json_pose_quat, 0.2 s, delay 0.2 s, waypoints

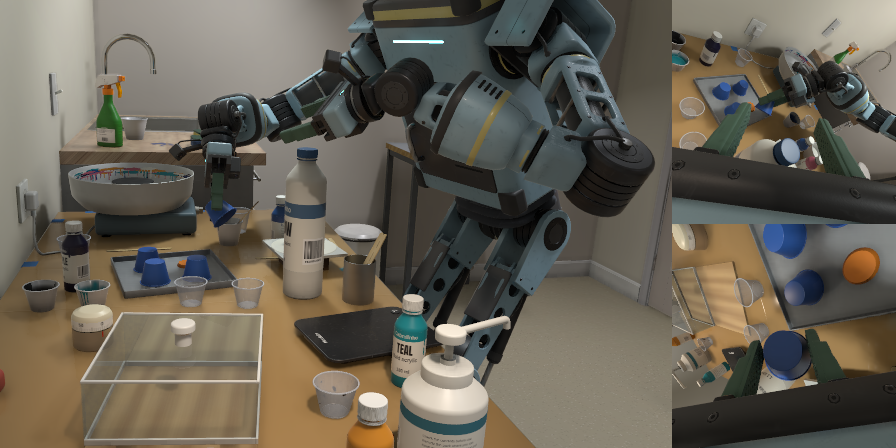R 550 -84 817, 23 56 -79, -20 -77 -60, 46. L 478 125 1009, 40 -85 -34, -72 -52 46, 70. Base. Camera 949 1093 1117, -48 -84 -25, -87 48 5
{"right": {"position": [0.550, -0.084, 0.817], "rotation": [0.311, -0.938, 0.133, -0.076], "gripper": 0.046}, "left": {"position": [0.478, 0.125, 1.009], "rotation": [0.421, 0.780, -0.249, 0.390], "gripper": 0.070}, "base": [0.000, 0.000, 0.000]}

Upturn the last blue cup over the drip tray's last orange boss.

{"right": {"position": [0.548, -0.116, 0.798], "rotation": [0.243, -0.957, 0.023, -0.158], "gripper": 0.045}, "left": {"position": [0.468, 0.119, 1.020], "rotation": [0.384, 0.792, -0.293, 0.373]}}
